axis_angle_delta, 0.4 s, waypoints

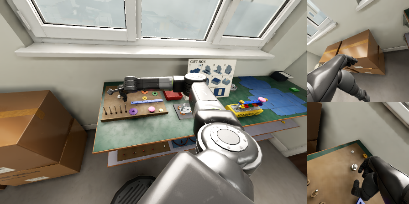R 583 -304 42, 6 1 -100, 98 -21 6, 12, tips 17 28 107, 18 66 108, 6 43 75, -10 40 67, -21 39 59. L 452 242 248, 0 0 -100, -100 0 0, 96, tips 15 12 123, 21 -106 124, 4 -106 125, -13 -107 122, -28 -104 102. Base. Head -46 41. Camera 123 -60 558, 42 -54 -73, -71 -70 10

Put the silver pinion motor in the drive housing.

right position: 4.5 -0.7 -0.5; rotation: -0.48 -0.88 -0.05 0.1; thumb: 0.0 0.0 0.0; index: -0.1 0.0 0.0; middle: 0.0 0.0 0.0; ring: 0.0 0.0 0.0; little: 0.0 0.0 0.0
left position: 0.0 0.0 0.0
base: 0.0 0.0 0.0
